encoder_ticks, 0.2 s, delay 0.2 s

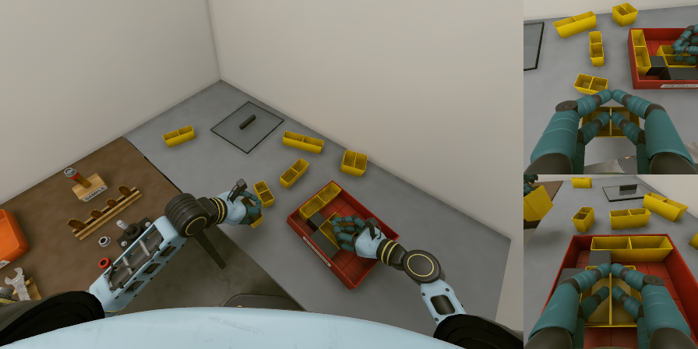R joints -41 24 9 120 75 -42 25, 357 -216 67, 61 57 -55, 68 -74 -1, 0, tips 19 -7 130, 19 7 130, -19 8 131, -19 -8 131. L joints -10 28 -30 131 25 -62 83, 385 43 131, 47 -53 -70, -75 -66 0, 0, tips 19 8 129, 19 -6 128, -19 -7 131, -19 8 131. Torso joints 844. Base. Head 3 56. Camera 122 3 673, 56 3 -83, 5 -100 0
1580,2322,2154,3415,2900,1565,2337,0,19,-7,130,19,7,130,-19,8,131,-19,-8,131,1935,2370,1711,3543,2330,1346,2990,0,19,8,129,19,-6,128,-19,-7,131,-19,8,131,844,0,0,2048,2082,2681

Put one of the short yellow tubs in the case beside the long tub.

1575,2326,2162,3435,2890,1558,2360,20,19,-17,131,19,18,131,-19,16,132,-19,-17,132,2010,2188,1567,3462,2147,1265,3051,0,19,5,128,19,-1,126,-19,3,126,-19,-3,126,844,0,0,2048,2081,2680
